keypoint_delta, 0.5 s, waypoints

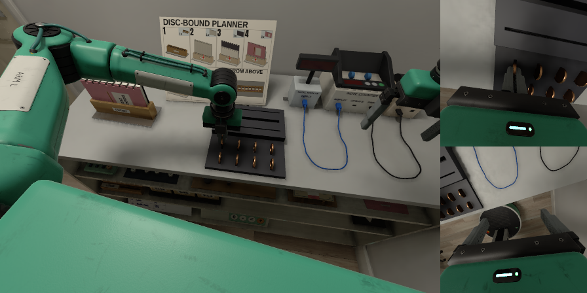R 377 319 270, 0 100 0, 96 0 -27, 110. L 6 518 397, 0 100 0, 99 0 -15, 4. Base. Camera 1330, 0 82 57, 100 0 0

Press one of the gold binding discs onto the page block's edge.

R499499500500501499500501499 L341411563494499502503499502 B500500500
